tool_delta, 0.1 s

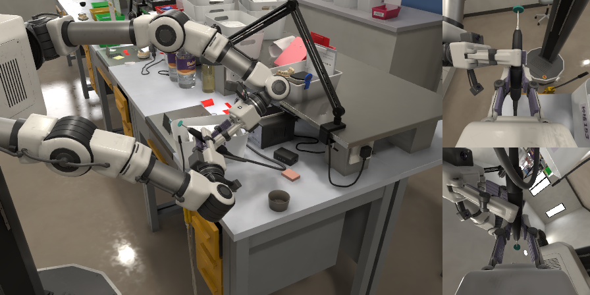R -55 509 889, -17 -18 97, -68 73 2, 20. L -28 526 900, -76 47 -44, -42 15 89, 21. Camera 738, -1 52 85, 100 1 0

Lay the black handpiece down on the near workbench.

R500500499500500499520 L500500500500500500479
